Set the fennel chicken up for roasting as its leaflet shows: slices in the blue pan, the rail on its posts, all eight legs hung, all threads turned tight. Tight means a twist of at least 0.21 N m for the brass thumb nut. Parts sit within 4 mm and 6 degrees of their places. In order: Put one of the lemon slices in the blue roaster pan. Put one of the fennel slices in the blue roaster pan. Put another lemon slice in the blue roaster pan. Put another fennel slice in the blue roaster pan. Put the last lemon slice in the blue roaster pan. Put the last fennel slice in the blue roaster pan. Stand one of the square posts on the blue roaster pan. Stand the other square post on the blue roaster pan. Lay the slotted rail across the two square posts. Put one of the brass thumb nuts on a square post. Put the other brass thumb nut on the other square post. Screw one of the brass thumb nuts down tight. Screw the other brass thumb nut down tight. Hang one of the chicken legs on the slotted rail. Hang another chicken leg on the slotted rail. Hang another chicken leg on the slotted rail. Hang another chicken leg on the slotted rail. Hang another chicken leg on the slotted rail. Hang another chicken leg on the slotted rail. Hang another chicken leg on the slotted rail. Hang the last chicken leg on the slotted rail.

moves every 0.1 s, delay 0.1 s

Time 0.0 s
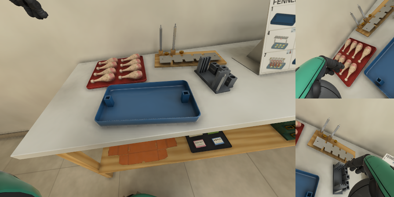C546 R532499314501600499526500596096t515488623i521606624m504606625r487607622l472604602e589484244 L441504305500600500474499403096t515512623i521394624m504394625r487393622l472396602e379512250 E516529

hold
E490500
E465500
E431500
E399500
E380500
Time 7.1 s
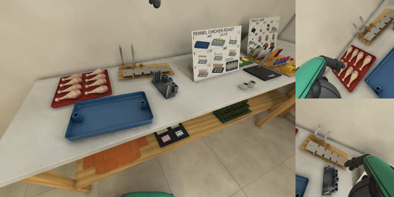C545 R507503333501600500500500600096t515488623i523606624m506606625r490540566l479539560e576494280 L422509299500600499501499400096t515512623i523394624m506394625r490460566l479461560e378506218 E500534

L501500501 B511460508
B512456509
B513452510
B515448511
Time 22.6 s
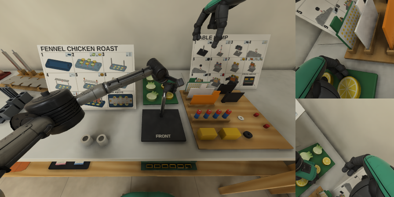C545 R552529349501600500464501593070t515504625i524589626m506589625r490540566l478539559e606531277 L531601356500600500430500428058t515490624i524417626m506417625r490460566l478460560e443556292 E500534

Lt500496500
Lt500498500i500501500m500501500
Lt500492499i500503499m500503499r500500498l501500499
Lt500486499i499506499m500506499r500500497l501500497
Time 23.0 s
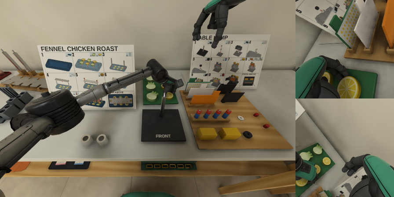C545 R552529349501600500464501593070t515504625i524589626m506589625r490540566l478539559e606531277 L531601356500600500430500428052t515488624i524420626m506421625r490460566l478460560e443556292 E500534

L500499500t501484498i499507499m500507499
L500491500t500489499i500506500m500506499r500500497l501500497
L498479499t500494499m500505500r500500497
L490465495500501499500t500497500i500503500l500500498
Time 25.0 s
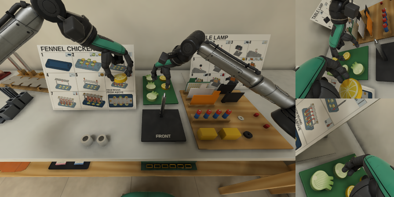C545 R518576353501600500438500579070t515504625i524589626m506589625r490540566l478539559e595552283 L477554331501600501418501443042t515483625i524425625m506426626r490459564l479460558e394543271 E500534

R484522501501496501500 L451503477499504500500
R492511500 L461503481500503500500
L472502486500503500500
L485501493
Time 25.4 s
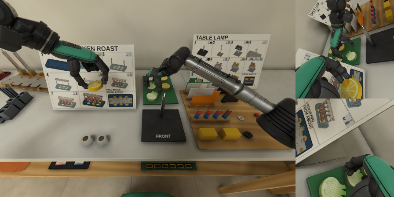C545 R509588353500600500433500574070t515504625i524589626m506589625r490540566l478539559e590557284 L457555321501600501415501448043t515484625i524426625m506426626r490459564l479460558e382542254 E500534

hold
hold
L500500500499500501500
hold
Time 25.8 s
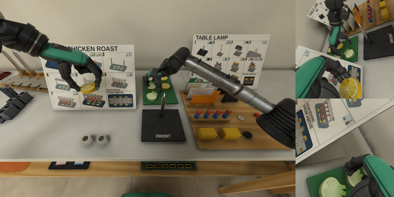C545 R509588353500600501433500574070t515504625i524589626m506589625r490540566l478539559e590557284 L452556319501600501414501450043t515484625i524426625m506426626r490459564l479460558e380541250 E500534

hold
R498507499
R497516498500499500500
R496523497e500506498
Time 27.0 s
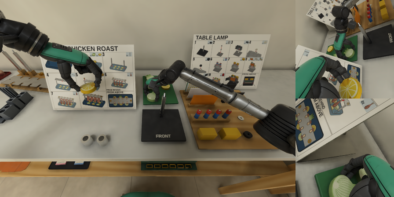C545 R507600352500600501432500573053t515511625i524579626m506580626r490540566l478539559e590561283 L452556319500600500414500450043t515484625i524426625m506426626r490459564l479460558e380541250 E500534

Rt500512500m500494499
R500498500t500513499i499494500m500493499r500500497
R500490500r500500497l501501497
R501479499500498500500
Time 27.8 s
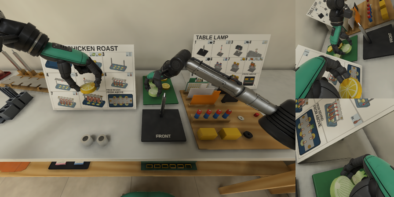C545 R510588350500600501426500567050t515513624i523577625m507579625r490540560l479540554e592556283 L452556319500600500414500450043t515484625i524426625m506426626r490459564l479460558e380541250 E500534

R515449485499483500500
R515450484499483500500e508479500
R513453481500482500500t500511499r499501499l500501499
R509459478500482500500
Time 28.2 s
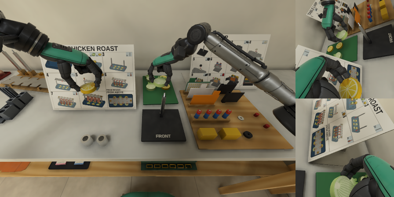C545 R516567344501600500412500548050t516513624i523577625m507579626r490541557l479540552e596549283 L452556319500600500414500450043t515484625i524426625m506426626r490459564l479460558e380541250 E500534

R503475477499486500500
R497489478499490500500r500502499l500501500
R496499486
hold
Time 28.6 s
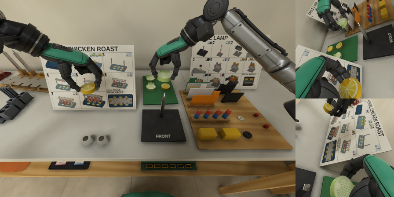C545 R518556336501600501404500529050t516513624i523577625m507579626r490542556l478541551e598545283 L452556319500600500414500450043t515484625i524426625m506426626r490459564l479460558e380541250 E500534

hold
R500499500 L501499500
hold
hold
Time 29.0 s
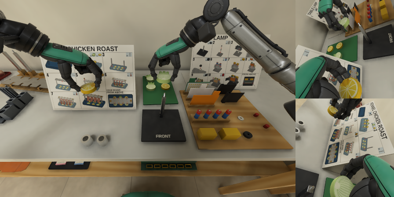C545 R517556334500600500404500528050t516513624i523577625m507579626r490543556l478542551e598545282 L452556319500600500414500450043t515484625i524426625m506426626r490459564l479460558e380541250 E500534

hold
R500499500
hold
hold
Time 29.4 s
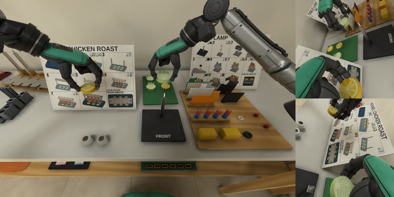C545 R517556334500600500404500528050t516513624i523577625m507579626r490543556l478542551e598545282 L452556319500600500414500450043t515484625i524426625m506426626r490459564l479460558e380541251 E500534

R500499499
hold
B500501500
B500504500
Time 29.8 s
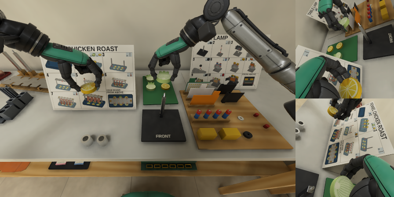C545 R517556334500600500404500528050t516513624i523577625m507579626r490543556l478542551e598545282 L452556319500600500414500450043t515484625i524426625m506426626r490459564l479460558e380541251 E500534

B499508500
B498513500
B498518500
B498523500
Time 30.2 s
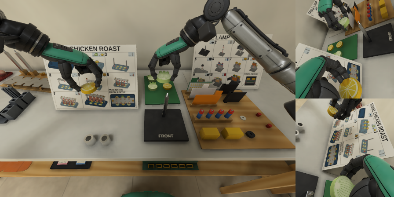C545 R517556334500600500404500528050t516513624i523577625m507579626r490543556l478542551e599545282 L452556319500600500414500450043t515484625i524426625m506426626r490459564l479460558e381541251 E500534

B497527500
B497532500
B497536500
B496540500
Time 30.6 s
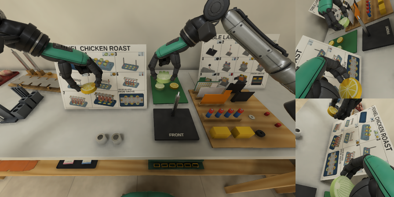C545 R517556334500600500404500528050t516513624i523577625m507579626r490543556l478542551e599545283 L452556319500600500414500450043t515484625i524426625m506426626r490459564l479460558e382541251 E500534

B495543500
B495547499
B495550499
L499500500 B495553500
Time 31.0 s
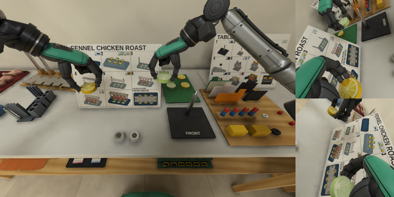C545 R517556334500600500404500528050t516513624i523577625m507579626r490543556l478542551e600545283 L452556319500600500414500450043t515484625i524426625m506426626r490459564l479460558e382541251 E500534

B494555500
B494558500
B494560500
B494562500
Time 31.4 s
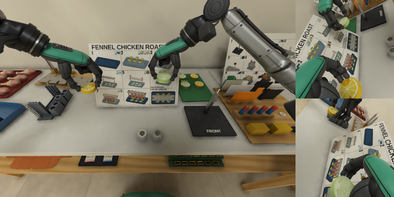C545 R517556334500600500404500528050t516513624i523577625m507579626r490543556l478542551e601545283 L452556319500600500414500450043t515484625i524426625m506426626r490459564l479460558e383541251 E500534

Rt499511499i500496500m499493498 B493564500
B493565500
B494565500
B494565499
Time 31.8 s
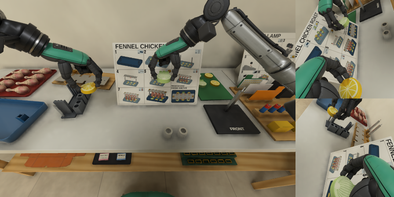C545 R517556334500600500404500528049t515513624i524577626m506579625r490543556l478542551e598545282 L452556319500600500414500450043t515484625i524426625m506426626r490459564l479460558e380541251 E500534

B493566499
B493566500
B493565500
B494563500
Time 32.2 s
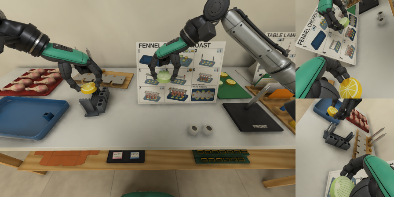C545 R517556334500600500404500528049t515513624i524577626m506579625r490543556l478542551e601545283 L452556319500600500414500450043t515484625i524426625m506426626r490459564l479460558e384541251 E500534

B494562500
B494561500
B494559500
B494556500
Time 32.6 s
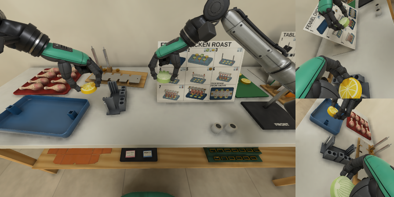C545 R517556334500600500404500528049t515513624i524577626m506579625r490543556l478542551e598545282 L452556319500600500414500450043t515484625i524426625m506426626r490459564l479460558e380541250 E500534

B494553500
B495550499
B495547500
B495544500
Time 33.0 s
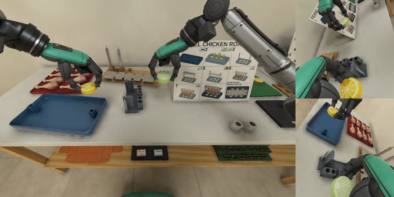C545 R517556334501600500404500528049t515513624i524577626m506579625r490543556l478542551e601545283 L452556319500600500414500450043t515484625i524426625m506426626r490459564l479460558e383541251 E500534

B496541500
B497537500
B497532500
B497528500
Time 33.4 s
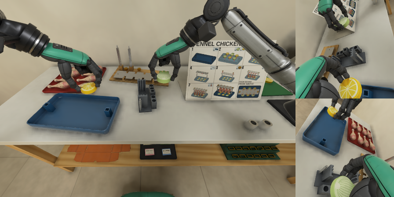C545 R517556334501600500404501528049t515513624i524577626m506579625r490543556l478542551e600545283 L452556319500600500414500450043t515484625i524426625m506426626r490459564l479460558e382541251 E500534

B498523500
B498519500
B498514500
B499510500
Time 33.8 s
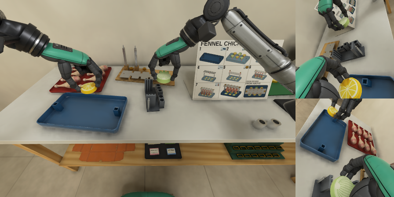C545 R517556334501600500404501528049t515513624i524577626m506579625r490543556l478542551e598545283 L452556319500600500414500450043t515484625i524426625m506426626r490459564l479460558e381541251 E500534

hold
hold
hold
hold
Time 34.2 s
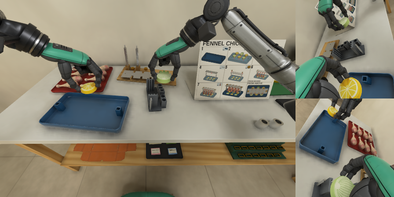C545 R517556334501600500404500528049t515513624i524577626m506579625r490543556l478542551e598545282 L452556319500600500414500450043t515484625i524426625m506426626r490459564l479460558e380541250 E500534

hold
L494509500
L488521500
L481534500
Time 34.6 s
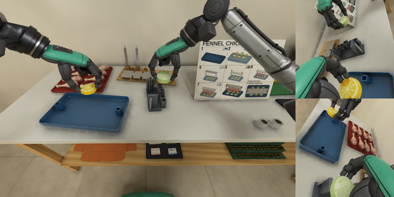C545 R517556334500600500404500528049t515513624i524577626m506579625r490543556l478542551e598545282 L451558319500600500414500450043t515484625i524426625m506426626r490459564l479460558e380541250 E500534

L476542500
L472548500500499500500
L471549500
L472549500
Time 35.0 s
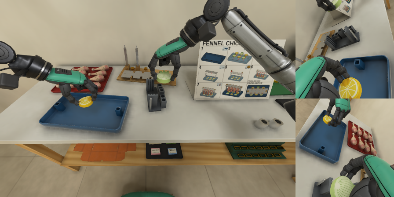C545 R517556334500600500404500528049t515513624i524577626m506579625r490543556l478542551e598545283 L441576319500600500414500449043t515484625i524426625m506426626r490459564l479460558e376540240 E500534

L474546500
L478538500
L484527500501499500500
L492514500
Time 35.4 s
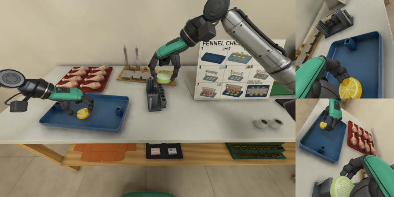C545 R517556334500600500404500528049t515513624i524577626m506579625r490543556l478542551e598545282 L431594319500600500414500449043t515484625i524426625m506426626r490459564l479460558e375539233 E500534

hold
L500500500500500501500
L500499500
hold
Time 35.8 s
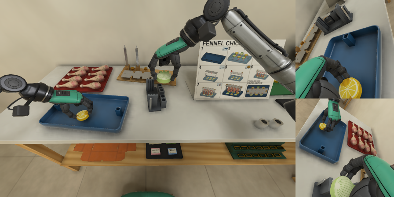C545 R517556334500600500404500528049t515513624i524577626m506579625r490543556l478542551e598545282 L430596319500600500414500449043t515484625i524426625m506426626r490459564l479460558e375539232 E500534

hold
hold
L502506498
L503513497
L502516497
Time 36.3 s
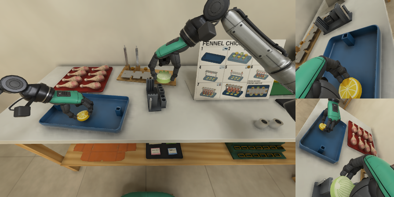C545 R517556334500600500404500528049t515513624i524577626m506579625r490543556l478542551e598545282 L430598318500600500414500449043t515484625i524426625m506426626r490459564l479460558e375539232 E500534

L501513499
L500508499t500500499i500498500m500498500r500500501l500500501
L500504499t500505500i500492500m500492500
Lt500508500i500489500m500489500r500500502
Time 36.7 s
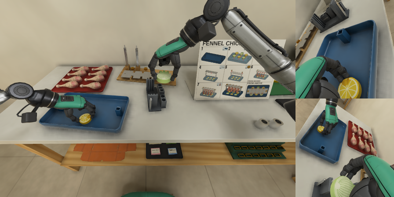C545 R517556334500600500404500528049t515513624i524577626m506579625r490543556l478542551e598545282 L430602318500600500414500449044t515484625i524425625m506425626r490459565l479460558e375540233 E500534

Lt500508500i500491500m500490499
hold
Lt500502500m500498500
R498499499 L500497500
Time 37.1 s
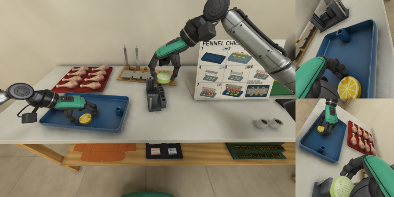C545 R517556334500600500404500528049t515513624i524577626m506579625r490543556l478542551e598545282 L430603318500600500414500449064t515493624i524414625m506413625r491459566l479460559e375540233 E500534

R490499497 L500489500
R479500494t501511499i499496499m501493499 L501478502500499500500
R465500490 L506468509500498499500
R454500487 L512461518500496499500
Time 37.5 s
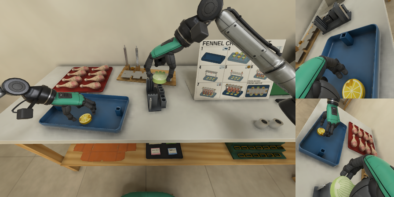C545 R511556333500600500404500528049t515513624i523577625m506579625r490543556l478542551e596545284 L431597319500600500415500448064t515493625i524414625m506413626r491459566l479460559e375539232 E500534

R448500485 L517457524500494500500
R447501485 L519456527500493500500e510512533
R447502485 L520456528500493500500e512509536
R447505485 L520456529500493500500e515506539
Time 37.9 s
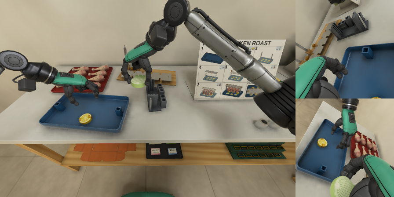C545 R490557327501600500404501528049t515513624i523577625m506579625r490543556l478542551e584545290 L438579329500600500419500441064t515493625i524414625m506413626r491459566l479460559e377543241 E500534

R450512486 L520457528500493500500e518504540
R453520487 L520456528500494500500e521498541
R459531488 L520457528500494500500
R465538489500499501500 L519459527500494500500
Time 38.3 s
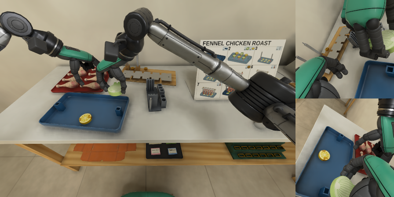C545 R470563321501600500404501528049t515513624i523577625m506579625r490543556l478542551e570545294 L446561341500600500425500434064t515493625i524414625m506413626r491459566l479460559e385545258 E500534

R471544492e484517498 L516467521500495500500
R474547493 L511476515501496500500
R476548493 L505488508
R477546492 L502496502
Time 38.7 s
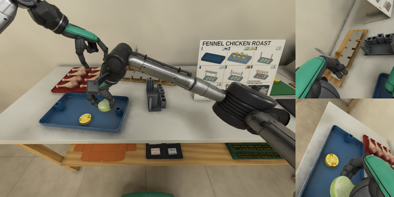C545 R458581318501600500404501527049t515513624i523577625m506579625r490543556l478542551e561551293 L451549349500600500430500429064t515493625i524414625m506413626r491459566l479460559e393541270 E500534

R482537494
R487526496
R494514499
hold
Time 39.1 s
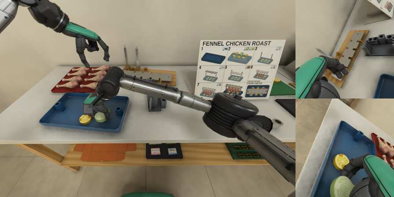C545 R451595315500600500404501527049t515513624i523577625m506579625r490543556l478542551e556558291 L451549349500600500430500428064t515493625i524414625m506413626r491459566l479460559e394541271 E500534

hold
L500499500
R500500499
R499506497
R498512496
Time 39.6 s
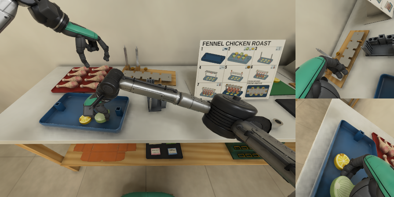C545 R451595316500600500404500527049t515513624i523577625m506579625r490543556l478542551e555559291 L451549349500600500430500428064t515493625i524414625m506413626r491459566l479460559e394541271 E500534

R498514496500501500500
R499512498t500509499i500497500m500495499
R500508499t500503500i500499500m500498500
R500504500t500499500i500501500m500501500
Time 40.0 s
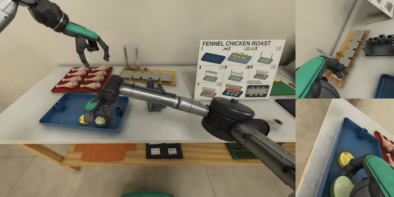C545 R450600314500600500404500528049t515513624i523577625m506579625r490543556l478542551e555561290 L451549349500600500430500428064t515493625i524414625m506413626r491459566l479460559e394541271 E500534

R500502500t500499500i500501500m500501500
R500501500t500498500i500502500m500502500
Rt500498500i500503500m500502500
Rt500495500i500507500m500506500r500499501l500499501
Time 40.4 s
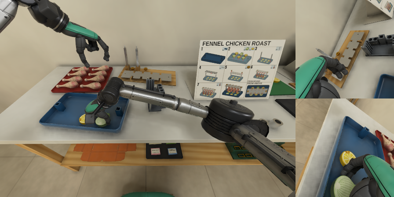C545 R450602314500600500404500528054t515511624i524578625m507581626r490543556l478542551e555562290 L451549349500600500430500428064t515493625i524414625m506413626r491459566l479460559e394541271 E500534

Rt500494500i500509500m500507500r500499502l500500503
Rt500496500r500498506l500499503
Rr500499504l501498506
R500494500r500497504 Lt500501500i500499500m500499500
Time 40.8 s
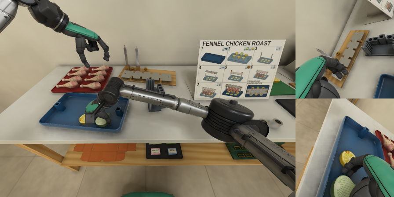C545 R450602314500600500404500528067t515505625i524587625m507587626r490542559l478541553e555562290 L451549349500600500430500428064t515493625i524414625m506413626r491459566l479460559e394541271 E500534

R500484500r500498503l500500503
R505472500t500499500i500501500m500501500r500499503l500500502e505486506 Lt500501500i500499500
R514462500e512482507 Li500499500
R522455501500499500500i500501500r500500502e518481506
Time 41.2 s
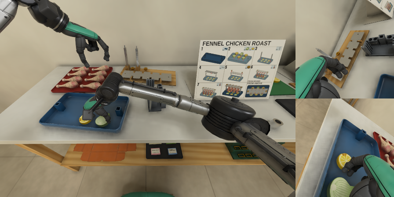C545 R451596314500600500404500528068t515505624i524588625m507588626r490539564l478540558e556559291 L451549349500600500430500428066t515493625i524413625m506413626r491459566l479460559e394541271 E500534

R527452502r500501502l501500501e521481504
R529452502e521481504
R529452501e520481503
R530453502500499500500e520481502 L504499498
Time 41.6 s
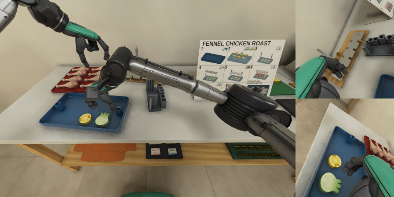C545 R460577315500600500404500527070t515504624i524589625m507589626r490540566l479539560e564551293 L451549349500600500430501428066t515494625i524412625m506413626r491459566l479460559e394541271 E500534

R533454502 L512497495
R539461502 L523496490
R545468502499499499500 L534494485
R550478503 L542493482
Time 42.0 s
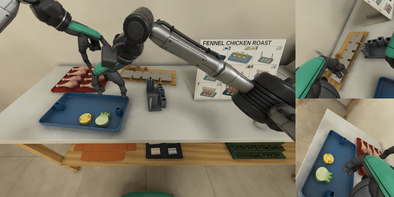C545 R474559316499600501404499527070t515504624i524589625m507589626r490540566l479539560e573544293 L456548347500600500430501428066t515494625i524412625m506413626r491459566l479460559e395540272 E500534

R554487504 L546492481
R556495504499499500500 L546492480499500500500e515493514
R556499504 L544492481
R556503503 L538493483
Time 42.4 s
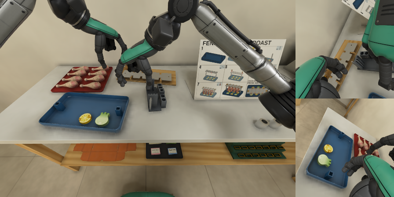C545 R495552317499600501403499526070t515504624i524589625m507589626r490540566l479539560e588544288 L474545340500600500430500428066t515494625i524412625m506413626r491459566l479460559e400539277 E500534

R556505503e539503473 L529495487
R556506504500499499500 L517497493
R555507504 L507498497
R548508503
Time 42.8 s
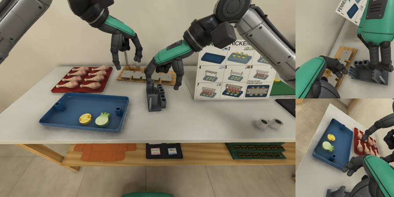C545 R518554319499600501403499525070t515504624i524589625m507589626r490540566l479539560e604547277 L486543335500600500430500428066t515494625i524412625m506413626r491459566l479460559e405537282 E500534

R536506502
R522504501
R510501500
hold
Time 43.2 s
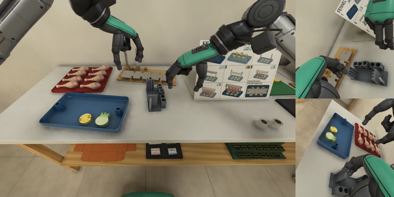C545 R533557320499600501403499524070t515504624i524589625m507589626r490540566l479539560e613548268 L486543335500600500430500428066t515494625i524412625m506413626r491459566l479460559e405537282 E500534

hold
R499500500
hold
R500500500
